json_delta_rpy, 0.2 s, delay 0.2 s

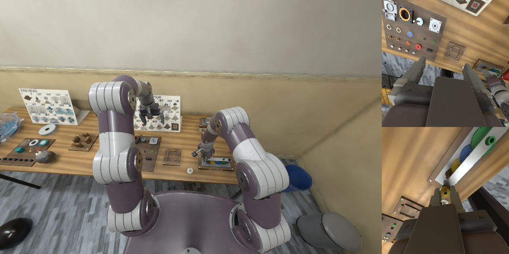R 414 -48 94, 0 0 -100, -64 -77 0, 24. L 503 268 305, 0 0 -100, 18 -98 0, 94. Base. Camera 21 8 861, 64 6 -77, 9 -100 0

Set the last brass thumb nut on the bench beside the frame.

{"right": {"rotation": {"roll": 0.0, "pitch": -0.2, "yaw": 25.6}, "grip": 0.00}}
